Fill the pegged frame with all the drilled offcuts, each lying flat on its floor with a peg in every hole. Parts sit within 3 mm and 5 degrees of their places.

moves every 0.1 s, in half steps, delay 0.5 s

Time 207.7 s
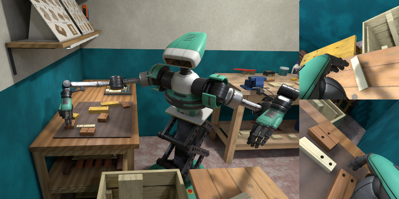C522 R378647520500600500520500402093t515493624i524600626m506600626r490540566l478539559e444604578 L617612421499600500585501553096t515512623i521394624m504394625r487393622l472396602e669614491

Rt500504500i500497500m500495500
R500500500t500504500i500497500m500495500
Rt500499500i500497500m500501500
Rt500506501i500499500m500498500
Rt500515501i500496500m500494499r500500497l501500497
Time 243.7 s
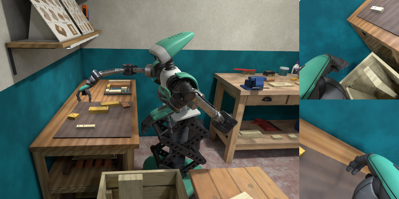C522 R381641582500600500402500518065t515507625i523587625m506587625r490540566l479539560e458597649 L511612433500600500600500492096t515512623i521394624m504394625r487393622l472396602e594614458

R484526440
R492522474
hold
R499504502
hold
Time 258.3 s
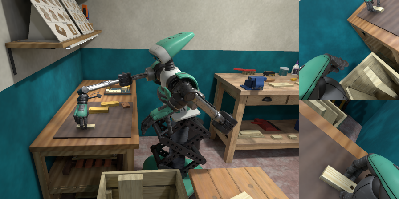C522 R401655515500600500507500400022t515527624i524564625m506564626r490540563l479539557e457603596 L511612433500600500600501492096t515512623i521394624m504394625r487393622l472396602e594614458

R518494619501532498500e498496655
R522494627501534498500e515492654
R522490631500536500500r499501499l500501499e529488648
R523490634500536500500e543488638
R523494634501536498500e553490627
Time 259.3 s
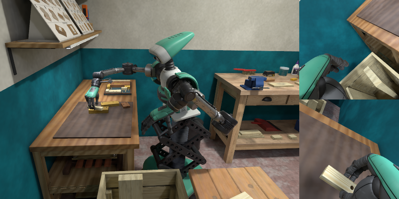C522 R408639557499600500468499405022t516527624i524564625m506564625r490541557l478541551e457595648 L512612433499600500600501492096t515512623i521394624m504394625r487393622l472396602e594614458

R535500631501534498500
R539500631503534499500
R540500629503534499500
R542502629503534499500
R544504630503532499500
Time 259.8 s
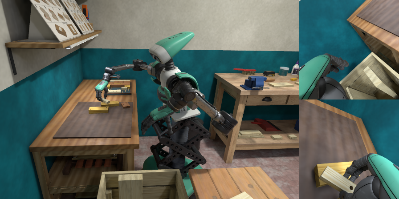C522 R416638589499600499440499420022t516527624i524564625m506563625r490542556l478541551e477593675 L511612433499600500600501492096t515512623i521394624m504394625r487393622l472396602e594614458

R546506629501532498500e626496520
R549506626500532500500e626500508
R552506624500532500500e625502497
R552504624503532499500e617498490
R552506624503532499500e605498482
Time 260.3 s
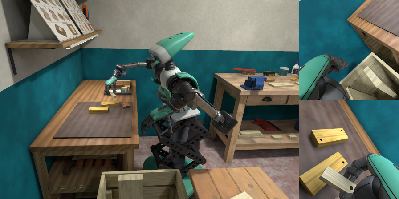C522 R426639621500600500420500441022t516527624i524564625m506563625r490542556l478541551e506592691 L511612433499600500600501492096t515512623i521394624m504394625r487393622l472396602e594614458

R552506624501532498500e600498476
R552510624501532498500e587500472
R549508619501530498500e577502471
R544510609502528501500e559500473
R536516581503522499500e540500480
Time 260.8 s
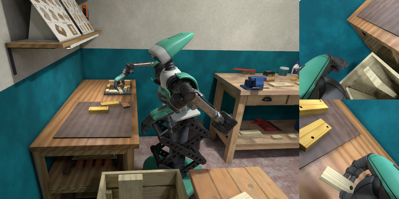C522 R439640652500600500406499465022t516527624i524564625m506563625r490542556l478541551e538591692 L511612433499600500600501492096t515512623i521394624m504394625r487393622l472396602e594615458

R521520551501514498500
R509516524
hold
R500500500502500501500
hold
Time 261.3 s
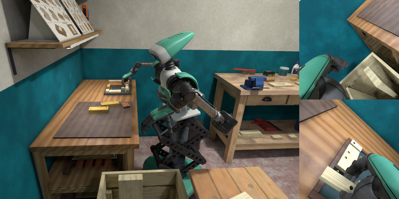C522 R452643681499600500400499490022t516527624i524564625m506563625r490542556l478541551e559591685 L511612433499600500600501492096t515512623i521394624m504394625r487393622l472396602e594614458

hold
R503502497495496503500
R504504495491494503500
R504508495491496503500
R501512496
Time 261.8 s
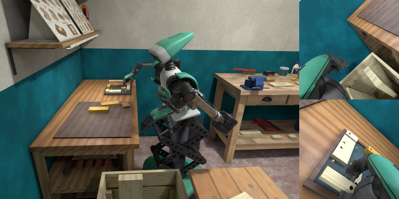C522 R454645686500600500400500494022t516527624i524564625m506563625r490542556l478541551e561591684 L511612433499600500600501492096t515512623i521394624m504394625r487393622l472396602e594614458

R501512498
R499508502
R497506503500498500500
R495504503
R495506503
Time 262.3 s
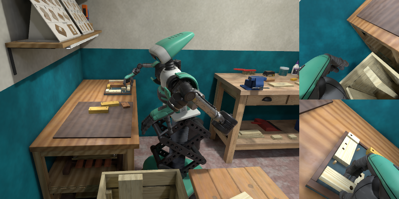C522 R455647685498600495400498492022t516527624i524564625m506563625r490542556l478541551e562593683 L512612433499600500600501492096t515512623i521394624m504394625r487393622l472396602e594614458

R499508502
R502512501
R500514500t500513497i499494498m500493497
R500510500t500504499i500498499m500497499
R500506500t500499500i500501500m500501500
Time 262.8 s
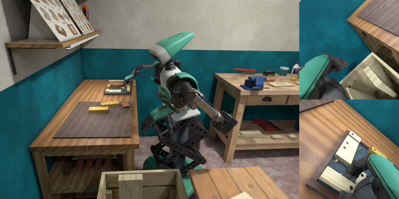C522 R454649685498600495400498491022t516527624i524564625m506563625r490542556l478541551e562593684 L512612433499600500600501492096t515512623i521394624m504394625r487393622l472396602e594614458

Rt500499500i500501500
Rt500499500i500502500m500502500
Rt500498500i500503500m500502500
Rt500496500i500505500m500506500r500499501l500499501
Rt500497500r500497503l500499504
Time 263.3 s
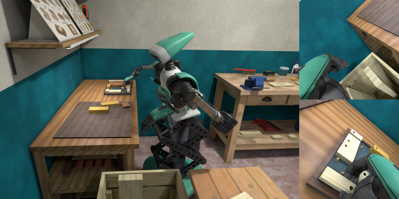C522 R454651685498600495400498491023t516526624i524564625m506564625r490542556l478541551e561593684 L512612433499600500600501492096t515512623i521394624m504394625r487393622l472396602e594614458

Rt500499500i500503500r500499506l500499503
Rr500500505l501499506
Rr500499503l501499504
Rr500500502l501499504
Rr500500502
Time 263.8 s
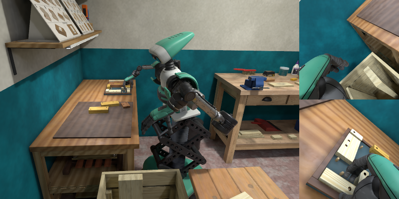C522 R454652685498600495400498491032t516522624i524569625m506569626r490541557l478541552e561593684 L512612433499600500600501492096t515512623i521394624m504394625r487393622l472396602e594614458

Rr500500502l500500501
Rr500500502
hold
hold
R500484500502500501500
R501466498503496499500
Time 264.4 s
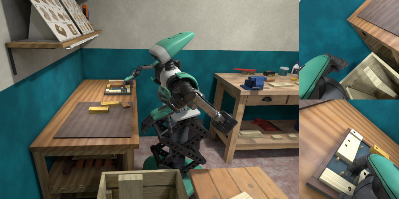C522 R454652685498600495400498491034t515522624i524571625m506571626r490540564l479539559e561593684 L512612433499600500600501492096t515512623i521394624m504394625r487393622l472396602e594614458

R501450485504480499500
R502446469504460499500t500498500i500503500m500503500e490512505
R501460452502442501500t500492500i500509500m500509500e480522510
R502480442500430500500t500487500i500514500m500514500e470524515
R502494435500424500500t500488500i500512500m500512500e460518519
R502496435500424500500e451514520
R500494435500424500500e449508521
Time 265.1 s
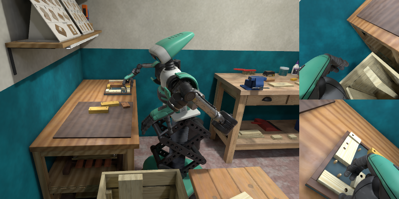C522 R454646685499600497401498486034t515522624i524571625m506571626r490540566l479539559e561592684 L512612433499600500600501492096t515512623i521394624m504394625r487393622l472396602e594614458

R500492435500426500500e441506521
R502494435500424500500e439502520
R502498435500424500500e433502518
R502498437500424500500
R502498437500426500500
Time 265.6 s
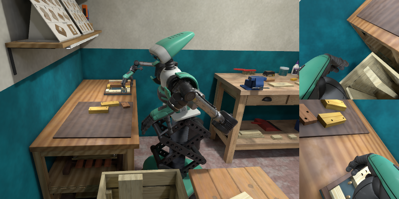C522 R455641671499600498425498434063t515508624i524586625m506586626r490540566l479539559e554597688 L512612433500600500600500492096t515512623i521394624m504394625r487393622l472396602e594614458

R502498435500426500500
R502500435500426500500
R502502435500424500500
R502502437500426500500
R502502435500426500500
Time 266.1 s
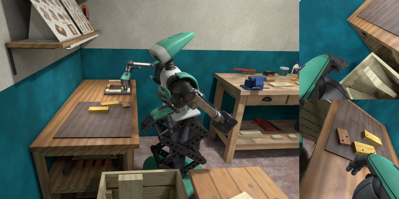C522 R455639654499600499481499402064t515507624i524587625m506587626r490540566l479539559e537597692 L512612433499600500600501492096t515512623i521394624m504394625r487393622l472396602e594614458

R502502435500426500500
R502504435501424498500
R502506437501424498500
R500506435500426500500
R502506435498426499500e407484449
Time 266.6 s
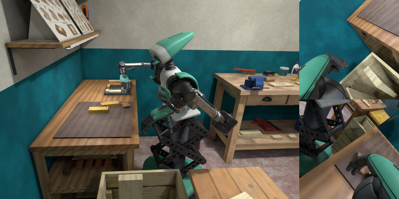C522 R455639638499600499544500410064t515507624i524587625m506587626r490540566l479539559e516594693 L512612433500600500600501492096t515512623i521394624m504394625r487393622l472396602e594614458

R502506435500426500500
R502506437500426500500
R502510435500426500500
R502512437500428500500
R502516450500442500500
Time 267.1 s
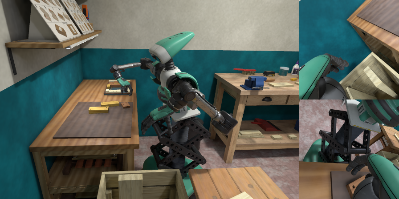C522 R455641622500600500590500456064t515507624i524587625m506587626r490540566l479539559e491591685 L511612433500600500600500492096t515512623i521394624m504394625r487393622l472396602e594614458

R501520465500460500500e464498455
R501514484500480500500
R502506494498492499500
hold
hold
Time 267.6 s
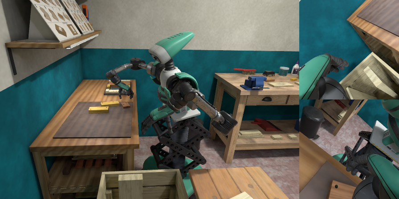C522 R456643606500600500598500519064t515507624i524587625m506587626r490540566l479539559e471589669 L511612433500600500600500492096t515512623i521394624m504394625r487393622l472396602e594614458

R500498500
hold
hold
R500498500
hold
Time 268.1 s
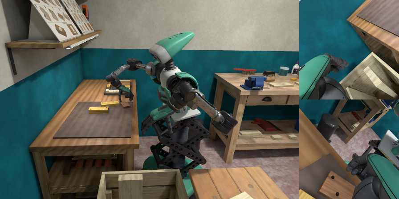C522 R456646601500600500593500537064t515507624i524587625m506587626r490540566l479539559e466588663 L512612433499600500600501492096t515512623i521394624m504394625r487393622l472396602e594614458

R500498500
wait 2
R502508501
R501518503502502501500
R501530503
R500536500t500504500i500496500m500497500
R500534500t500506500i500494500m500495500
R500526500i500494500m500495500
R500512500t500504500i500495500m500495500
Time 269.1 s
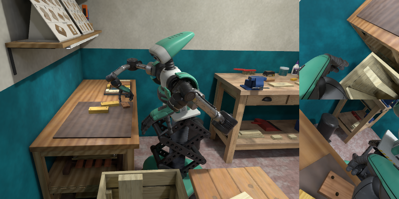C522 R456646601500600500593500537064t515507624i524587625m506587626r490540566l479539559e466589663 L512612433499600500600501492096t515512623i521394624m504394625r487393622l472396602e594614458

R502504501t500504500i500495500m500494500
Rt500499500i499500500m500494500
R500500500t500504500i499499500m500499499
Rt500512499i499496500m500497499r500501498l500500498
Rt501519497i500492499m500494498r500500497l501500497
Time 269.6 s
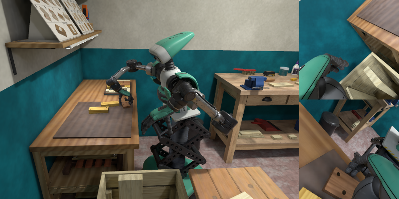C522 R456653602500600501593500536056t515511624i524582625m506583626r490540566l479539559e465592662 L511612433500600500600501492096t515512623i521394624m504394625r487393622l472396602e594614458

Rt501518497i500491499m500492498r500500497
Rt501518497i499489499m500490498r500500497l501501497
Rr500500497
R500490500r500500497l500500498
R500474500r500500497l500500498
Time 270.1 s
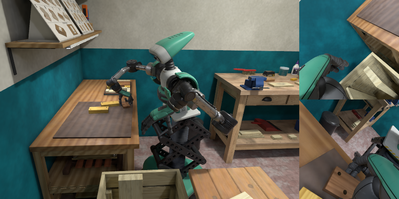C522 R456654602500600501593500536051t515513625i523580625m506580625r490540565l479539559e465592662 L512612433499600500600501492096t515512623i521394624m504394625r487393622l472396602e594614458

R498448506499506502500
R498424514500516500500t501519497r500501498l500501498e517470520
R497426528500534500500
R494454544500554500500
R491482558500570500500r499501499l500501499
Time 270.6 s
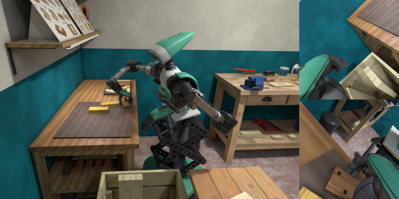C522 R456654602500600501593500536050t515514624i523579625m507579625r490540560l479540555e465592662 L511612433500600500600501492096t515512623i521394624m504394625r487393622l472396602e594614458

R490492562500578500500
R492494563500578500500
R493494561500578500500r500501499
R490494562500576500500
R490494562502576501500
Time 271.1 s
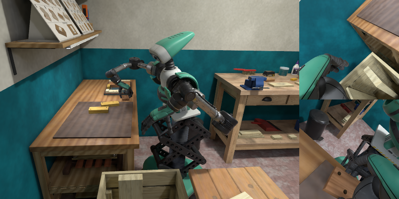C522 R455639607499600500599500515050t515514624i523579625m507579625r490541558l479541552e471587669 L512612433499600500600501492096t515512623i521394624m504394625r487393622l472396602e594614458

R490496562502576501500
R491496560502578501500
R491498560499578502500e590514527
R493498561499578502500e589518523
R492500563499576502500e587522516
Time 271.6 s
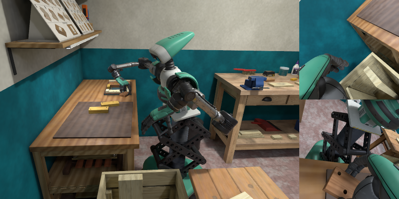C522 R453638622500600500587500450050t515514624i523579625m507579625r490542556l478542551e491590685 L512612433499600500600501492096t515512623i521394624m504394625r487393622l472396602e594614458

R490498562502576501500
R491500560502576501500
R491502560502578501500
R491504560499578502500
R491504560499576502500e570512491
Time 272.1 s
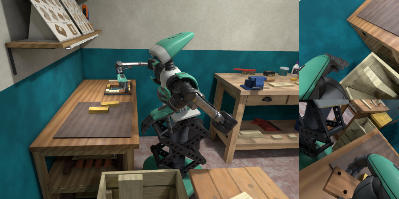C522 R451637637500600500537500407050t515514624i523579625m507579625r490542556l478542551e513594692 L512612433500600500600500492096t515512623i521394624m504394625r487393622l472396602e594615458

R491504560500576500500e564510490
R491504560502576501500e561502488
R490506562502578501500e557498487
R491506560502578501500
R491508560500578500500
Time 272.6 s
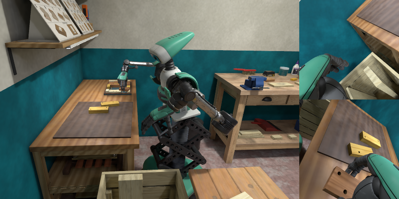C522 R448638653500600500471500404050t515514624i523579625m507579625r490542556l478542551e533596693 L512612433499600500600501492096t515512623i521394624m504394625r487393622l472396602e594614458

R491510560500576500500
R493516554501568503500
R493520540501552503500e516490495
R496518524502534501500
hold
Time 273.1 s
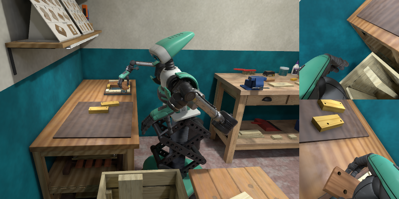C522 R446639668500600500418500443050t515514624i523579625m507579625r490542556l478542551e547597690 L512612433500600500600500492096t515512623i521394624m504394625r487393622l472396602e594614458

hold
R500498500
hold
R500500500498500499500
R497504497496500492500t502519497m499491498r500501499
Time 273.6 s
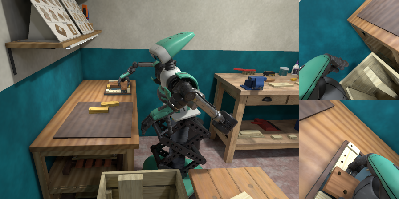C522 R445643680499600500400499491050t515514624i523579625m507579625r490542556l478542551e552593688 L512612433499600500600501492096t515512623i521394624m504394625r487393622l472396602e594614458

R496508494494498485500
R495514496496498488500
R498520499
R502518501
R502510501
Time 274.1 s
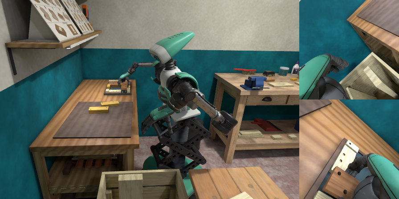C522 R445644680500600500400500493050t515514624i523579625m506579625r490542556l478542551e552593688 L512612433499600500600501492096t515512623i521394624m504394625r487393622l472396602e594614458

R497504501
R494504504
R495506503
R497506501
R503504499499500508500
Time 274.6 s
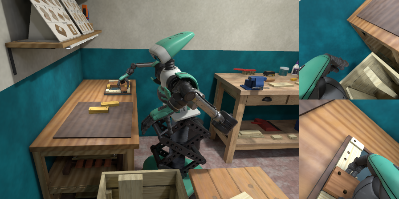C522 R444647680507600497401506492050t516514624i523579625m506579625r490543556l478542551e548592690 L512612433499600500600501492096t515512623i521394624m504394625r487393622l472396602e594614458

R506504500499502516500t501514498i500492499m500493499
R506504500499502515500t500505500i500497500m500498500
Rt500499500i500501500m500501500
R500500500499500502500t500499500m500501500
Rt500499500i500502500m500502500
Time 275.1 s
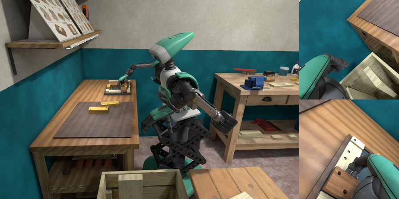C522 R443649680507600497401506492050t516514624i523579625m506579625r490543556l478542551e547592690 L512612433499600500600501492096t515512623i521394624m504394625r487393622l472396602e594614458

Rt500498500i500502500m500502500
Rt500496500i500505500m500506500r500499501l500499501
R500500500m500505500r500499502l500498504
Rm500503500r500498506l500499503
Rt499500500r500499504l501499505
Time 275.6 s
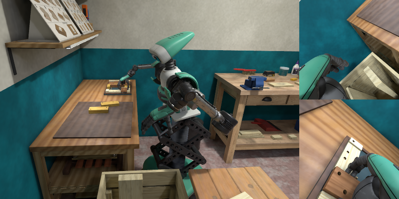C522 R444650680498600497400498493053t516512624i523580626m506580626r490543556l478542551e552593688 L511612433500600500600501492096t515512623i521394624m504394625r487393622l472396602e594614458

Rr500497504
Rr500498503l501499504
Rr500499503l500500502
Rl500500502
R500502500r500501501
